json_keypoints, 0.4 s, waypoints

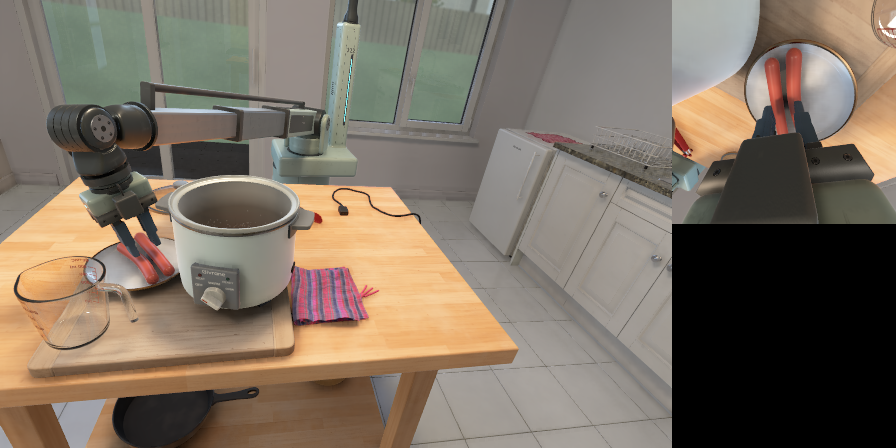R 928 -487 965, -7 22 -97, 53 -82 -22, 29. Camera 1543 -333 1343, -83 29 -48, 27 96 11
{"arm": {"points": [936.0, -513.3, 1081.8, 914.6, -466.9, 970.5, 940.7, -507.0, 959.6]}}

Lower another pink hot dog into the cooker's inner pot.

{"arm": {"points": [934.4, -509.7, 1064.3, 915.1, -464.9, 952.0, 941.3, -505.2, 942.1]}}
